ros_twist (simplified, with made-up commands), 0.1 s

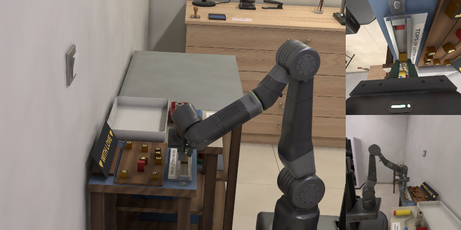R 438 -57 861, 0 -60 -80, 100 -1 0, 21. Base. Camera 453 1638 1711, 2 -92 -39, -100 -4 4

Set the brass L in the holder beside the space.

twist: {linear: {x: 0.001, y: 0.000, z: -0.041}, angular: {x: 0.00, y: 0.00, z: 0.00}}
gripper: {position: 0.013}
cmd_vel: {linear: {x: 0.000, y: 0.000}, angular: {z: 0.00}}
